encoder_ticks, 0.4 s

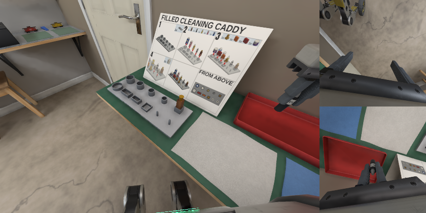R joints 66 86 -36 125 108 -116 59, 288 -358 151, 0 0 -100, 28 96 0, 17. L joints -65 82 92 122 102 -115 27, 272 419 136, 0 0 -100, 0 100 0, 110. Torso joints 275. Base. Head -5 48. Camera 119 -7 346, 67 -6 -74, -9 -100 0
2801,3026,1642,3474,3271,733,2720,17,1312,2985,3095,3437,3212,745,2356,110,275,0,0,2048,1992,2594

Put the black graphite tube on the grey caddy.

2967,2931,1480,3481,3275,729,2824,13,1316,2984,3088,3437,3210,747,2355,110,276,0,0,2048,1991,2594
